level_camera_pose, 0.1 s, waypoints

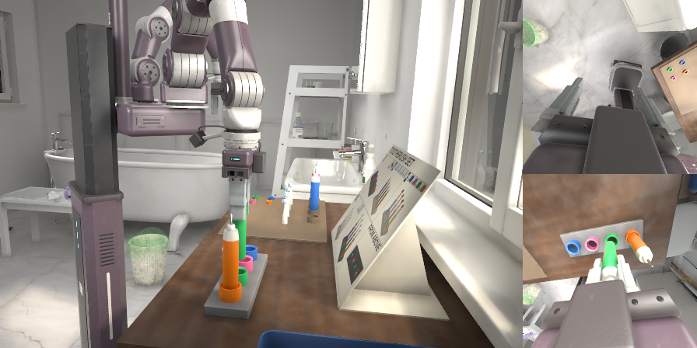R -36 206 704, -1 100 2, -14 2 -99, 27. L -175 51 1674, 0 100 0, 56 0 -83, 94. Base. Camera 370, 0 19 98, 100 -3 0
R491552426499600502486502401027 L456513669500600500556500417094 B500500500

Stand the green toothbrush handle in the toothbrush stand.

R490554425499600500486500401021
